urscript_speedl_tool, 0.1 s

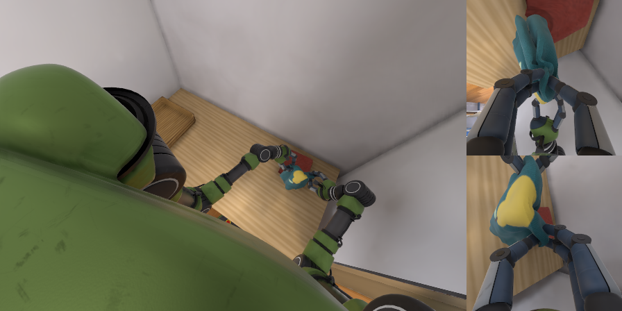R 399 760 269, -9 63 77, 51 -64 58, 0, tips 0 -12 144, 12 6 146, -12 3 146. L 302 760 326, 60 78 -19, 70 -40 60, 2, tips 0 11 144, 12 -8 146, -12 -8 146. Base. Camera 1007, 0 89 45, 100 0 0

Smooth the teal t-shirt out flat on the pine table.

speedl(in_tool([-0.023, -0.013, 0.055, 0.09, 0.00, 0.00]), a=5) # right
rq_move(255) # right
set_thumb([0.000, 0.000, 0.000]) # right
set_index([0.000, 0.000, 0.000]) # right
set_middle([0.000, 0.000, 0.000]) # right
speedl(in_tool([0.049, 0.001, 0.029, -0.06, -0.01, -0.10]), a=5) # left
rq_move(255) # left
set_thumb([0.000, 0.000, 0.000]) # left
set_index([0.000, 0.000, 0.000]) # left
set_middle([0.000, 0.000, 0.000]) # left
set_base([0.000, 0.000, 0.00])
